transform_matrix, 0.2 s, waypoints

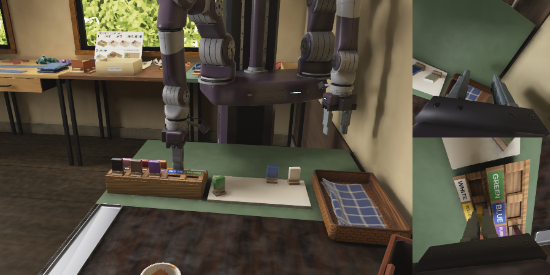R 254 -359 64, 1 0 -100, 94 -35 1, 12. L 276 160 146, 0 0 -100, 5 100 0, 50. Base. Camera 1214 -479 525, -91 20 -36, 21 98 0
right matrix: 0.349 0.937 0.005 0.254 0.937 -0.349 -0.002 -0.359 0.000 0.006 -1.000 0.064; gripper: 0.012
left matrix: -0.999 0.050 -0.003 0.276 0.050 0.999 0.002 0.160 0.004 0.002 -1.000 0.146; gripper: 0.050
base: 0.000 0.000 0.000

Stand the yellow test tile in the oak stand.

right matrix: 0.344 0.939 0.007 0.255 0.939 -0.344 -0.004 -0.359 -0.001 0.008 -1.000 0.060; gripper: 0.009
left matrix: -0.998 0.055 0.000 0.276 0.055 0.998 0.001 0.160 0.000 0.001 -1.000 0.146
base: 0.001 0.000 0.000
